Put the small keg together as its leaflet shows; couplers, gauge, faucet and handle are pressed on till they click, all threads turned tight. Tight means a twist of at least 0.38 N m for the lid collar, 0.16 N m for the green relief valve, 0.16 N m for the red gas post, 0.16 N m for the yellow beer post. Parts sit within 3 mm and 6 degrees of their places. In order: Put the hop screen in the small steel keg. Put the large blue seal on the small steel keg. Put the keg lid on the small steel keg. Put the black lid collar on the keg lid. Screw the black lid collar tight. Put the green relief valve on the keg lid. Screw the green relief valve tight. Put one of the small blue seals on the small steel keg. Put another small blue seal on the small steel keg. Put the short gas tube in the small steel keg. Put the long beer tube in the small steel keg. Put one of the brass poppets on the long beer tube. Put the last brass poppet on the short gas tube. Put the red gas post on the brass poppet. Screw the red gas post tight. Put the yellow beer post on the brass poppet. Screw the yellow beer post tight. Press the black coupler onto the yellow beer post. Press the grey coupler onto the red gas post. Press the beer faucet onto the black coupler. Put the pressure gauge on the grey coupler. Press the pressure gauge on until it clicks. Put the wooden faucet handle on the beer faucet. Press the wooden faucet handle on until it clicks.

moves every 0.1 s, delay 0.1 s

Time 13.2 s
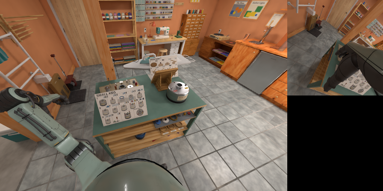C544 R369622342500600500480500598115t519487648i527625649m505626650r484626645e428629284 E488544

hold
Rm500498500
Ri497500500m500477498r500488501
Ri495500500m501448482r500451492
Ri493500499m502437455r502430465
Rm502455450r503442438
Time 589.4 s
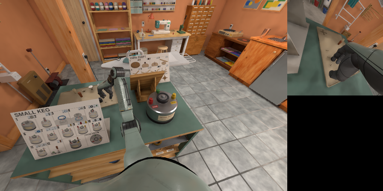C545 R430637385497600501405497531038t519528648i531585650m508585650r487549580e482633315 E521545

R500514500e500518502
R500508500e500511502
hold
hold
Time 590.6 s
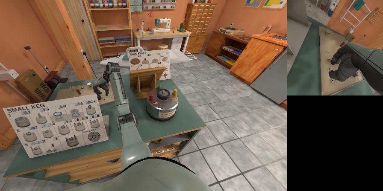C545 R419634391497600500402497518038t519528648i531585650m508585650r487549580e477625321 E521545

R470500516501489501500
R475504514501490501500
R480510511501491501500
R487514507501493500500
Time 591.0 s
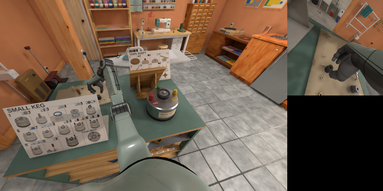C545 R407635398497600500400497501038t519528648i531585650m508585650r487549580e470610328 E521545

R494514503501496500500
R498511501501498501500
R500506500
hold
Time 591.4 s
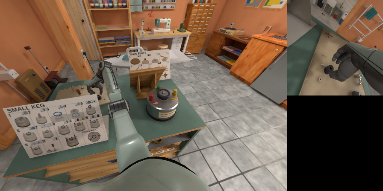C545 R404641399497600500400497495038t519528648i531585650m508585650r487549580e468605329 E521545

R501500500500500500500
hold
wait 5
R499506501
R499512501
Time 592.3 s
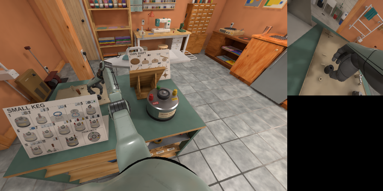C545 R404641399497600500400497495038t519528648i531585650m508585650r487549580e469605329 E521545

R499515500
R500515500
R500512500
R500509499
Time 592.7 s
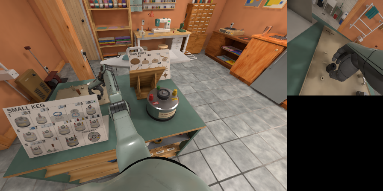C545 R404648399497600500400497495038t519528648i531585650m508585650r487549580e469607328 E521545

R500505499
hold
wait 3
Rt500503500i499496500m500496500
Rt500505500i499495500m500495500
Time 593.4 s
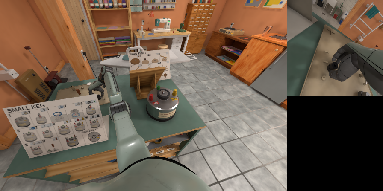C545 R404650399497600500400497495038t519528648i531585650m508585650r487549580e469608328 E521545

Ri500495500m500495500
Rt500504500i500495500m500495500
Rt500503500i500495500m500495500
Rt500503500i500495500m500495500
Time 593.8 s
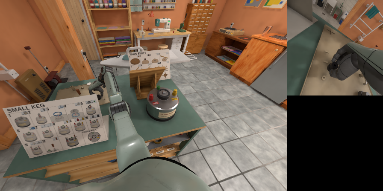C545 R404650399497600500400497495027t519533648i531578650m508579650r487549580e469608328 E521545

Rt500499500i500499500m500495500
Rm500495500
Rt501503499i500497499m500499499
Rt501510498i499495498m500498498r500500498
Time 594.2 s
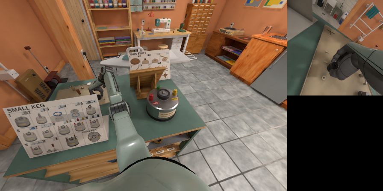C545 R404649399497600500400497495024t519532649i531576650m508573650r487549580e469608328 E521545

Ri499495499r500500496
Rt500510498m500497499
Ri499494499r500500496
Rt501510498m500496498r500500497
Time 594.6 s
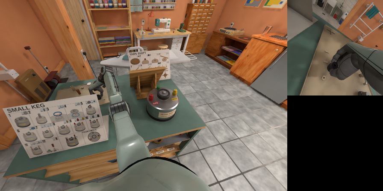C545 R404650399497600500400497495021t519534648i531575650m508574650r487549576e469608328 E521545

Rm500495498r500500497
Rr500501497
Rr500501497
R502493501t501511497r500501497
